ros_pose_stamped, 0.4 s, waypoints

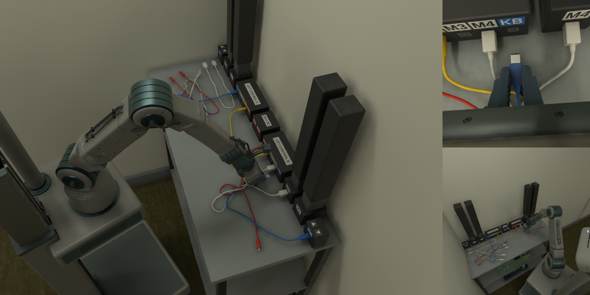R 565 -254 47, 49 -16 -86, -32 -95 -1, 14. Base. Camera -1 -788 1168, 37 50 -78, 81 -59 0
pose: {position: {x: 0.5646, y: -0.2542, z: 0.0471}, orientation: {x: 0.951, y: -0.159, z: 0.262, w: 0.040}}
gripper: {position: 0.0136}
base: {forward: 0.0000, left: 0.0000, turn_left: 0.000}

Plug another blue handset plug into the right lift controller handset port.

pose: {position: {x: 0.5944, y: -0.2635, z: 0.0422}, orientation: {x: 0.951, y: -0.153, z: 0.267, w: 0.030}}
gripper: {position: 0.0005}
base: {forward: 0.0000, left: 0.0000, turn_left: 0.001}
